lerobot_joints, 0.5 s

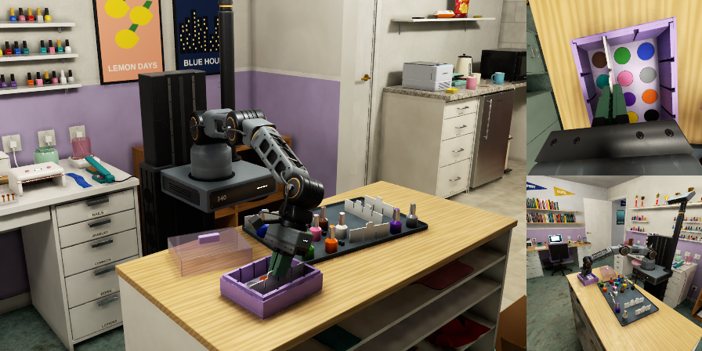R joints 16 73 38 -27 64 -97, 675 -255 64, 2 -43 -90, -100 -4 0, 3. Torso joints 577. Base. Camera 1461 -971 622, -72 62 -30, 65 76 0
{"j1.pos": 15.9, "j2.pos": 72.6, "j3.pos": 38.2, "j4.pos": -26.9, "j5.pos": 63.5, "j6.pos": -96.9, "grip.pos": 3, "t1.pos": 577.0, "forward.pos": 0.0, "left.pos": 0.0, "turn_left.pos": 0.0}

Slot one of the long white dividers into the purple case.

{"j1.pos": 15.9, "j2.pos": 73.6, "j3.pos": 37.7, "j4.pos": -27.1, "j5.pos": 63.2, "j6.pos": -97.0, "grip.pos": 0, "t1.pos": 576.9, "forward.pos": 0.1, "left.pos": 0.0, "turn_left.pos": 0.0}
